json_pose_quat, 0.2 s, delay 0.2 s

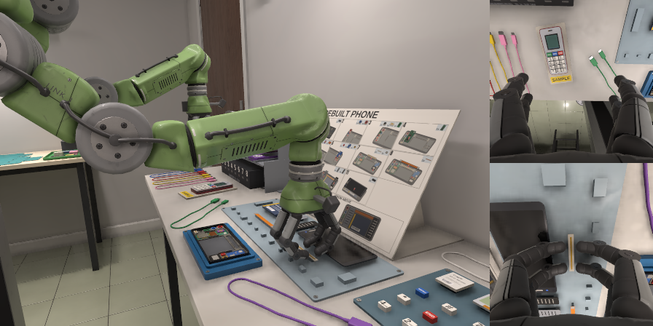R 504 -207 10, 0 1 -100, -100 -1 0, 13, tips 18 -14 131, 18 14 130, -18 14 130, -18 -14 130. L 432 289 173, 0 0 -100, 0 -100 0, 126, tips 18 74 147, 18 -74 147, -18 -74 147, -18 74 147. Base. Camera 207 -693 303, 34 92 -19, 93 -36 -5
{"right": {"position": [0.504, -0.207, 0.010], "rotation": [0.000, -0.710, 0.704, 0.003], "gripper": 0.013, "thumb": [0.018, -0.014, 0.131], "index": [0.018, 0.014, 0.130], "middle": [-0.018, 0.014, 0.130], "ring": [-0.018, -0.014, 0.130]}, "left": {"position": [0.432, 0.289, 0.173], "rotation": [0.000, -1.000, 0.000, 0.000], "gripper": 0.126, "thumb": [0.018, 0.074, 0.147], "index": [0.018, -0.074, 0.147], "middle": [-0.018, -0.074, 0.147], "ring": [-0.018, 0.074, 0.147]}, "base": [0.000, 0.000, 0.000]}

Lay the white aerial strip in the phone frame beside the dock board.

{"right": {"position": [0.504, -0.208, 0.009], "gripper": 0.005, "thumb": [0.018, -0.008, 0.131], "index": [0.018, 0.010, 0.130], "middle": [-0.018, 0.009, 0.130], "ring": [-0.018, -0.010, 0.130]}}
